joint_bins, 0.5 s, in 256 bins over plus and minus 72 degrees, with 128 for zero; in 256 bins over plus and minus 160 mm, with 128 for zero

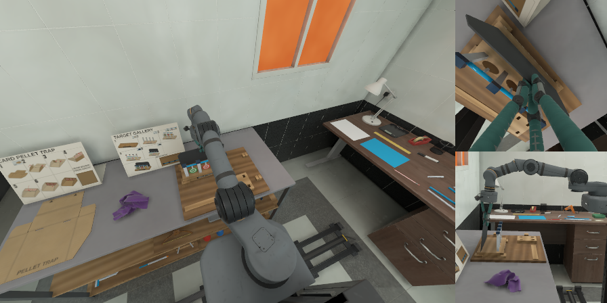R joints -19 17 72 39 -21 75 70, 749 66 172, 9 0 -100, 100 2 9, 7. Torso joints 885. Base. Camera 15 142 919, 64 -23 -73, -34 -94 0

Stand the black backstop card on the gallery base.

140 112 138 107 123 141 127 44 128 128 128 128
